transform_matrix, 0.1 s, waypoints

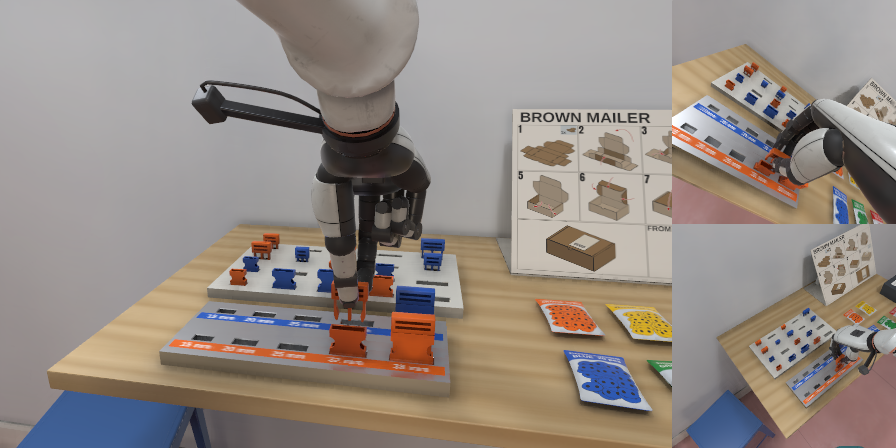R 482 -301 101, 3 0 -100, 99 -14 3, 7, tips 21 51 176, 34 79 178, 8 80 178, -15 61 80, -31 60 73. Base. Camera 3 -318 318, 95 7 -30, 7 -100 -1
matrix: 0.135 0.990 0.027 0.482 0.991 -0.135 -0.002 -0.301 0.002 0.027 -1.000 0.101; gripper: 0.007; thumb: 0.021 0.051 0.176; index: 0.034 0.079 0.178; middle: 0.008 0.080 0.178; ring: -0.015 0.061 0.080; little: -0.031 0.060 0.073
base: 0.000 0.000 0.000

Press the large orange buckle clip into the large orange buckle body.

matrix: 0.151 0.988 0.028 0.473 0.988 -0.151 -0.002 -0.300 0.002 0.028 -1.000 0.099; gripper: 0.000; thumb: 0.022 0.063 0.172; index: 0.032 0.072 0.176; middle: 0.008 0.075 0.175; ring: -0.015 0.062 0.079; little: -0.031 0.059 0.073
base: 0.000 0.001 0.000
